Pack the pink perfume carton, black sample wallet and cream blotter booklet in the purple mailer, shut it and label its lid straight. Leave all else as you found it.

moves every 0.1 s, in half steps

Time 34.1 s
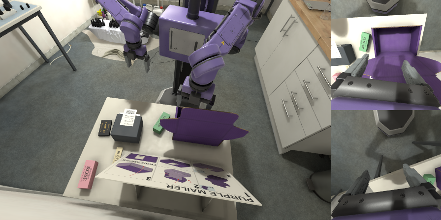C557 R467638403500600500593500463094e422578473 L527620328500600500593500463094e574564398

hold
R500498500 L500496500
R500490500e500490500 L500490500e500490500
R500478500e500478500 L500478500e500478500
R500462500e500462500 L500464500e500462500
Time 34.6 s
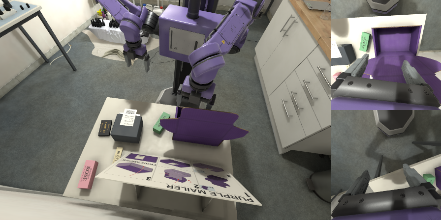C557 R467637403500600500593500463094e422577473 L527619328500600500593500463094e574563398

R500450500e500450500 L500450500e500452500
R500438500e503442501 L500438500e500444500
R501430502e503438503 L500430500e500442500
R501434502e503438501 L500432500e500442500
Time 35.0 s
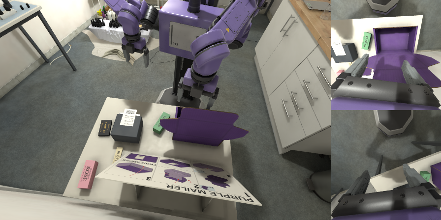C557 R467628403500600500593500463094e422569473 L527610328500600500593500463094e574555398

R500438500e501440502 L501438502e500442500
R500442500e500442500 L501442502e500442500
R500442500e500442500 L500442500e500442500
R500440500e500442500 L500440500e500442500
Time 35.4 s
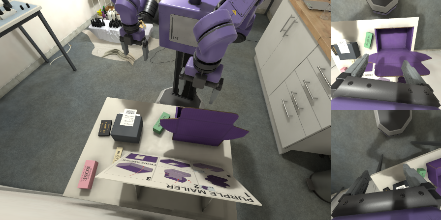C557 R467618403500600500593500463094e422559474 L527600328500600500593500463094e574546398

R500442500e500442500 L500442500e500442500
R500442500e500442500 L500442500e500442500
R500442500e500442500 L500442500e500442500
R500444500e499442498 L500444500e500442500
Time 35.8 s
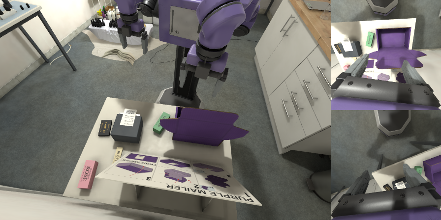C557 R467609403500600500593500463094e422550474 L527591328500600500593500463094e574537398

R500444500e499442498 L500444500e500442500
R500442500e500442500 L500442500e500442500
R500442500e500442500 L500442500e500442500
R501440502e500442500 L500442500e500442500
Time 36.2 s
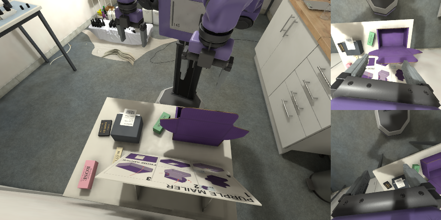C557 R467600403500600500593500463094e422541474 L527582328500600500593500463094e574527398

R501442502e500442500 L501444502e500442500
R502444499e500444500 L500444500e500442500
R500444500e500444500 L500442500e500442500
R500446500e499444498 L502446499e500442500
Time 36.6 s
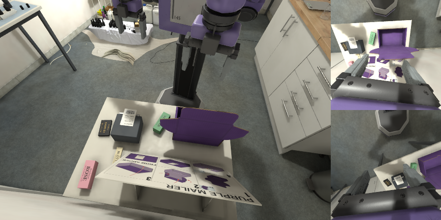C557 R467591403500600500593500463094e422532474 L527573328500600500593500463094e574518398

R500454500e497446497 L502454499e500442500
R500466500e497458497 L500466500e500454500
L500480500
hold
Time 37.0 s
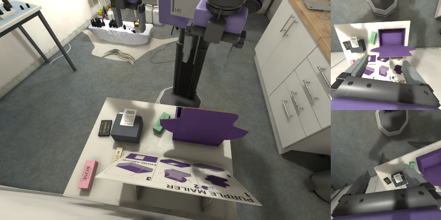C557 R467585403500600500593500463094e422525473 L527567328500600500593500463094e574511398

R500496500
hold
hold
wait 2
L501500502
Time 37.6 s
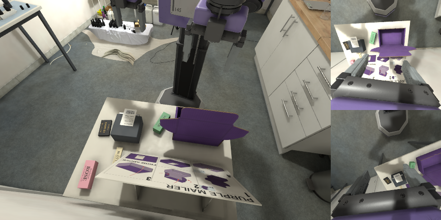C557 R467585403500600500593500463094e422525473 L527567328500600500593500463094e574510398

L503512503504506499500
L509532508510514499500e515506482
L518562515518528498500e530516464
L525590525527542499500e546526448
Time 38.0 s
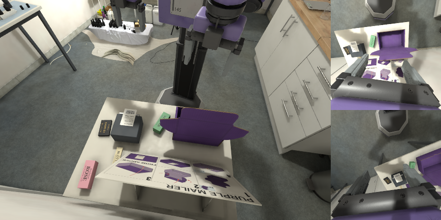C557 R467584403500600500593500463094e422524473 L528571329501600504590501457094e575511396

L534612537533558504500e563538436
L538624550538572506500e579550427
L538628563539584514500e594564422
L538622569535594522500e606578421
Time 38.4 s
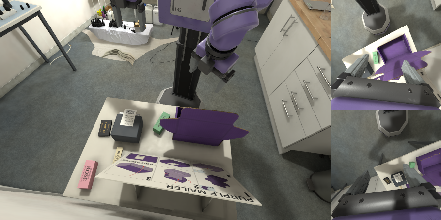C557 R467584402500600500593500463094e422525473 L534592337503597525565517426094e586518385

L539610571530600532500e619592428
L539592565520604540500e627602440
L540574554510602547500e632608455
L543554538498596549500e633608474
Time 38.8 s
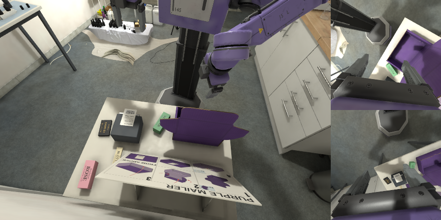C557 R467584402500600500593500463094e422525473 L540607348500594535511534407094e605533375

L547536520485588549500e631606493
L550522504476578546500e624598510
L554512490469566540500e611586523
L555504481467554533500e597574530
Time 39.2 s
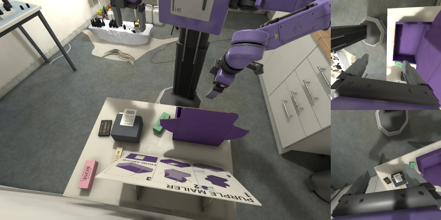C557 R467584403500600500593500463094e422525473 L547610349490596527468522408094e625549375

L552498478468542524500e581560534
L546496480472532518500e563548531
L535496484479522512500
L522496490
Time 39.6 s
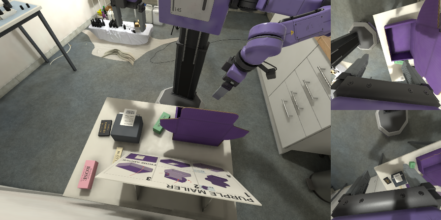C557 R467584403500600500593500463094e422525473 L555610345483598513447502415094e637557380

L511498494492506503500
hold
hold
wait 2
R499500496
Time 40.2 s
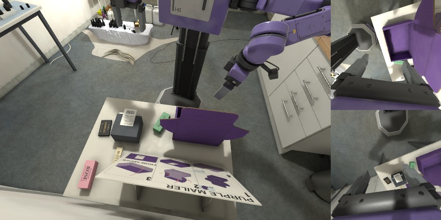C557 R467584403500600500593500463094e422525473 L556610345482598511446500416094e638558381

R497502484497498497500
R492504463491498492500e489518487
R483506438483496489500e481532481
R470510413478496484500e473548476
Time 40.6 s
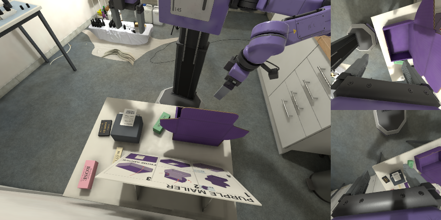C557 R466585398503600496593496464094e421526472 L556610345482598511446500416094e638558381

R453516393473496484500e469560472
R433524377467498484500e465572472
R408536367463500485500e464584474
R379550364460504488500e462594481 L500498500
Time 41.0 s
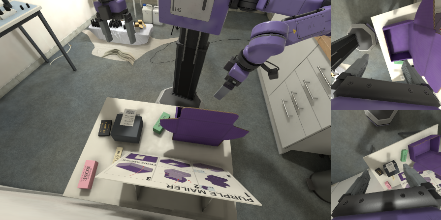C557 R458588380512598482593482468094e416536467 L556610345482598511446500416094e638558381

R346566371460508495500e465600489
R316584387461514503500e466608499
R288604412465516510500e471606508
R271620443470520519500e475602515
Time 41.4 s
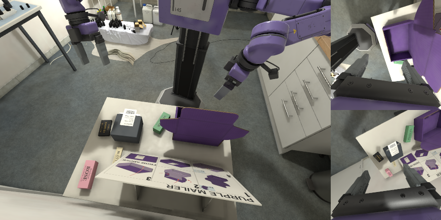C557 R432600361512592462591474467094e411552465 L556610345482598511446500416094e638558381

R261630476477520527500e481592524
R264632509486520532500e485582530
R276628536493518534500e488574534 Le500500500
R297616556497516535500e493562534
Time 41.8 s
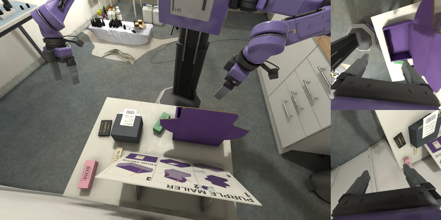C557 R396620359496588453590484460094e408566468 L556610345482598511446500416094e638558381

R328600565500512532500e495550534
R364578561503508527500e497536528
R403554550505506520500e499524522
R443532532
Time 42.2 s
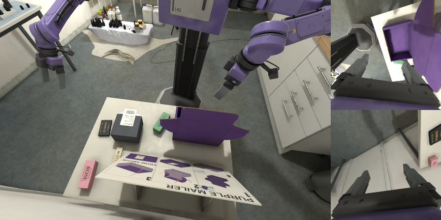C557 R372634368480587455589497455094e407573473 L556610345482598511446500416094e638558381

R472514516
hold
hold
hold
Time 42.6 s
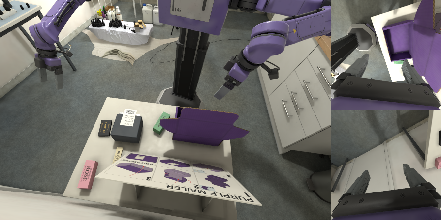C557 R369636370478587456589500455094e407573473 L556610345482598511446500416094e638558381

hold
B501500504
B504500515
B508500532
R504500494 L503502497 B513501549
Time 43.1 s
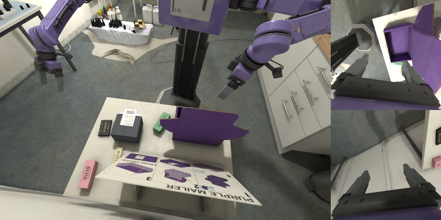C557 R372636362480587454591499458094e407573466 L560609345482598510449500414094e642558384

R506500492501500502500 B516501561
R506500492 L505502497 B519501568
L504502499 B519501571
B519501572
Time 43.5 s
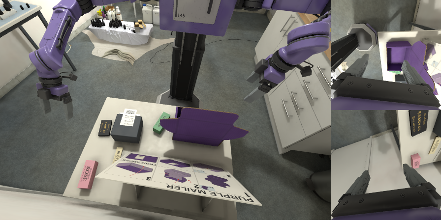C557 R396636324488587452597500476094e409573433 L584610343480598507467500406094e655558397

B517501567
R500498502 B515501557
B512501543
L498498502 B508500527
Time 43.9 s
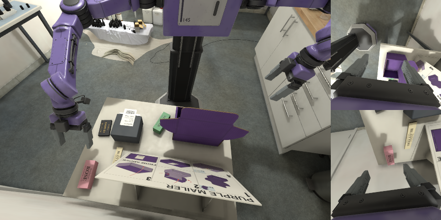C557 R420636297496587450600500492094e417573405 L603610345479598504482500402094e666558411

R496500504
R491500505 L494496501
hold
hold
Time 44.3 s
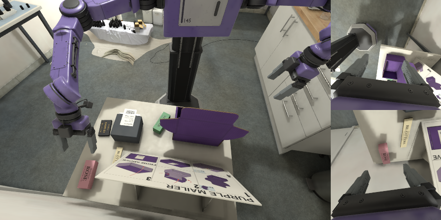C557 R424636293497587450600500495094e418573402 L606610346479598503485500401094e666558413

R502500500
L502502498
hold
hold
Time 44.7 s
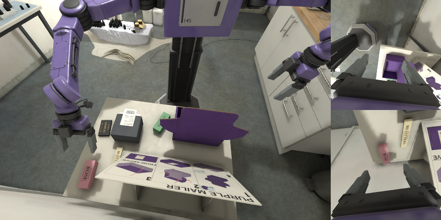C557 R425636293497587450600500495094e418573403 L606610346479598503485500401094e666558412

R498504500 L498498496500500500460
R498532496 L495500463500500500460
R497566492 L492500435500500500460
R496588480 L492500435500500500472
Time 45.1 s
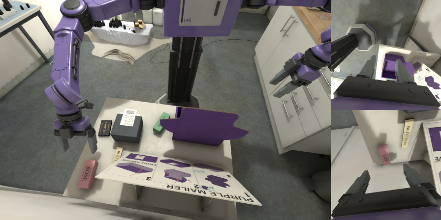C557 R425639293497587450600500495094e418574402 L605610342479598503485500401050e664557409

R495594467 L494500457
R496588459
R497578462
R501554472
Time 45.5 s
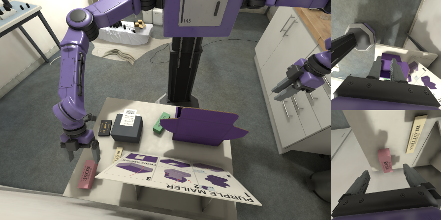C557 R424654287498587450600500495094e424580394 L604610337479598503485500401028e662557406

R499532484
hold
hold
hold
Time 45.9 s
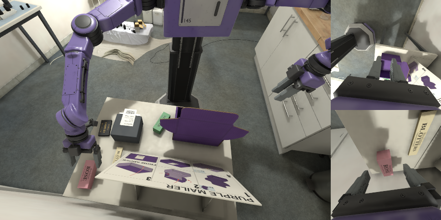C557 R423658285497587450600500495094e427582391 L605610337479598503485500401028e662557406

hold
hold
hold
R499514490
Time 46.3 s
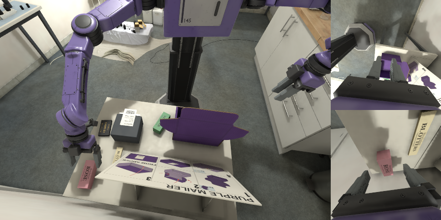C557 R424658285497587450600500495094e427582391 L605610337479598503485500401028e662557406

R498530482
R498544474
R499548472
R500536480
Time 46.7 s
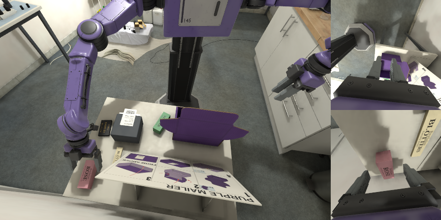C557 R423662282497587450600500495094e433586387 L605610337479598503485500401028e662557406

hold
hold
R500502500500500500460
R498500500500500500460
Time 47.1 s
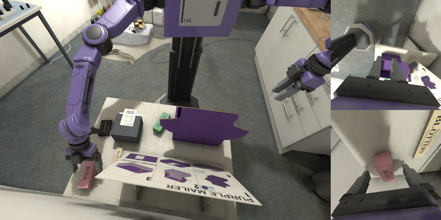C557 R423666280497587450600500495092e437588385 L605610337479598503485500401028e662557406

R500500500500500500460
R500500500
hold
hold
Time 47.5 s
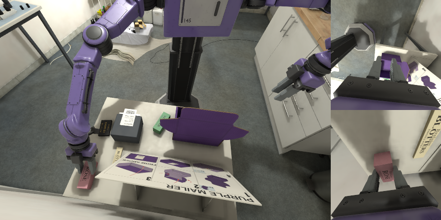C557 R423666280497587450600500495040e437588385 L605610337479598503485500401028e662557406

R500472500e485492509
R500440500
R498398500
R502370504
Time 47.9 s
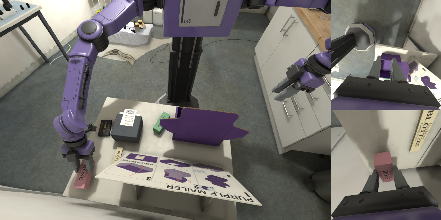C557 R423656280497587450600500495040e433585387 L605610337479598503485500401028e662557406

R512362517
R529370535e441442549
R554408565e433456570
R574448591500502500500 L500500500
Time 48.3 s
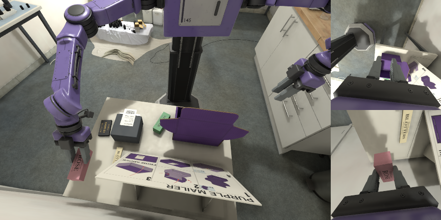C557 R427639284497587450600500495040e424575394 L605610337479598503485500401028e662556406

R590482611
R600496620500504498500
R606502618
R610504616
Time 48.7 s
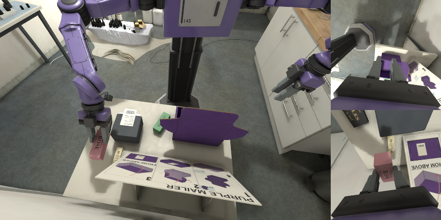C557 R443637304496586450600500493040e415572407 L605610337479598503485500401028e662557405

R614504611502502498500
R617504607502502500500
R621504601
R623504600500502500500e502508500
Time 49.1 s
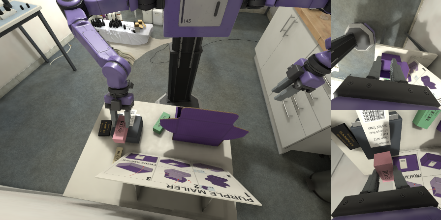C557 R461637320495586450600501492040e413571412 L605610337479598503485500401028e662557405

R626504596500504498500
R628504592
R636504575
R643504557500502500500
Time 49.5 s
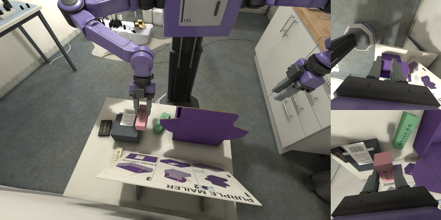C557 R481638334495586450599500490040e414572408 L604610337479598503485500401028e662556405

R650502532500502500500e572516392
R654502512500504500500
R655502498
R655502494e621510388
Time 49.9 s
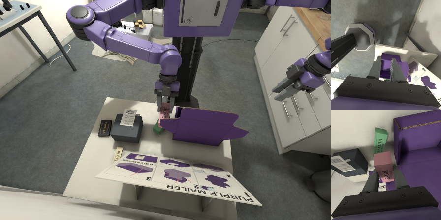C557 R505638336494587450599500488040e427574390 L605610337479598503485500401028e662557406

R655502492500502500500e632512400
R655502492e641512412
R656502490500502498500e643510427
R656500490500502498500e644508441
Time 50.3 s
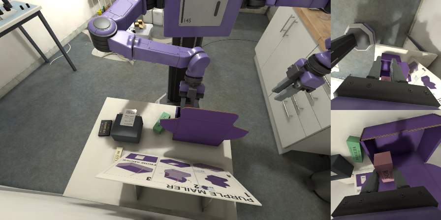C557 R529639334493587451599501487040e448576375 L605610337479598503485500401028e662557406

R656500490500502498500e651508453
R647500491e646508467
R609500496e606506482
hold
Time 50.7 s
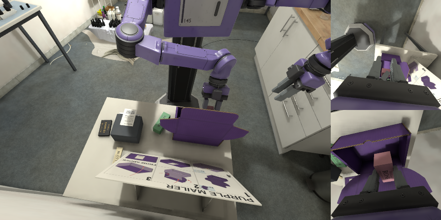C557 R551639333492587451599500485040e471577369 L605610337479598503485500401028e662557406

hold
hold
hold
hold
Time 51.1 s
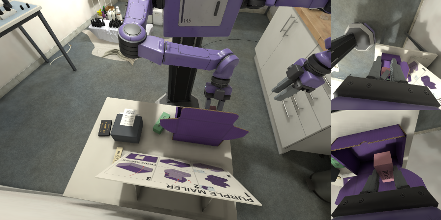C557 R552639333493587451599500486040e473577369 L604610337479598503485500401028e662557406

hold
R499520494500502500500
R493542489
R489570485e501538506
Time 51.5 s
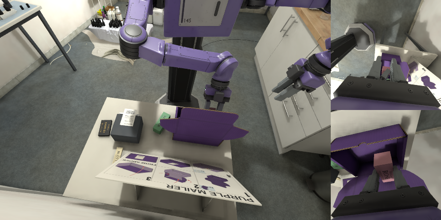C557 R551643332493587451599500485040e474578369 L605610337479598503485500401028e662557406

R489590485e503548508
R491598489e505554511
R495598493
R498584498
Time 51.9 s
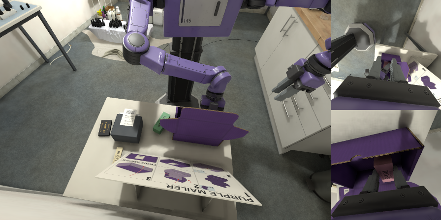C557 R550658330492587451599500485040e474586370 L605610337479598503485500401028e662557406

R500566500498500500512
R500542500
R500522502
hold
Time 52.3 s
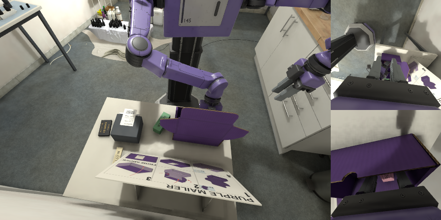C557 R550665330492587450599500485052e476589371 L605610337479598503485500401028e662557406

hold
hold
R500472504e494492497
R501442506e488478495
R501404510e483458490
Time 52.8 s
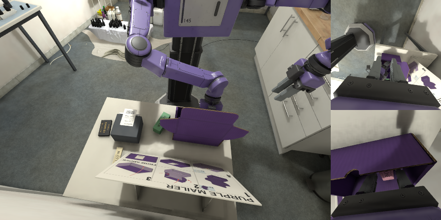C557 R550663330492587450599500485052e475588371 L605610337479598503485500401028e662557406

R497382516e479442488
R472382518502498500500e457440492
R442398519506498501504e432444500
R406436518508496501500e396464515
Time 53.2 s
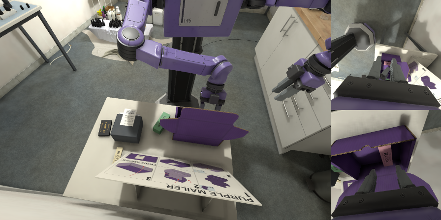C557 R549646332493587451599500485054e469580370 L605610337479598503485500401028e662557406

R378468517510496501500e377480529
R360494515510494501500e363488544
R352504515510494501504e362496558
R352508515510494499500e365494570
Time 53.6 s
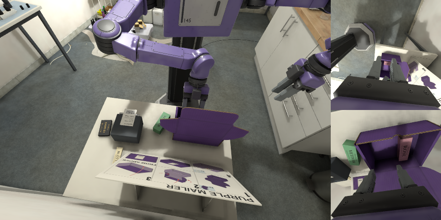C557 R528640335495589455599500489060e449577375 L605610337479598503485500401028e662557405

R352510515512494499500e368494582
R352510517512494499500e379494591
R350510514512494501504e386492600
R350510514510494501500e398492607
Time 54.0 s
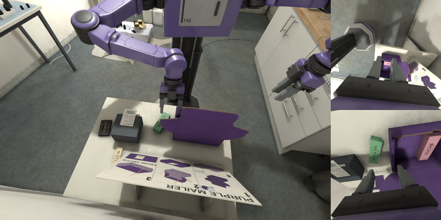C557 R505642337497592460600500492064e429576389 L605610337479598503485500401028e662557406

R352508513510494501500
R352508511510494501500
R353508507510494501504
R353508503510494499500
